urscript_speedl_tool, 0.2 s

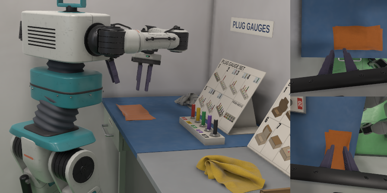R 0 391 1823, -10 99 -8, -97 -12 -22, 30. L -135 389 1983, 29 95 8, 40 -5 -92, 30. Base. Camera 1350, 1 23 97, 100 -3 0

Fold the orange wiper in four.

speedl(in_tool([-0.056, -0.017, -0.008, 0.07, -0.22, 1.54]), a=5) # right
rq_move(196) # right
speedl(in_tool([0.010, 0.044, 0.002, 0.03, -0.04, 0.32]), a=5) # left
rq_move(195) # left
set_base([0.000, 0.000, 0.00])
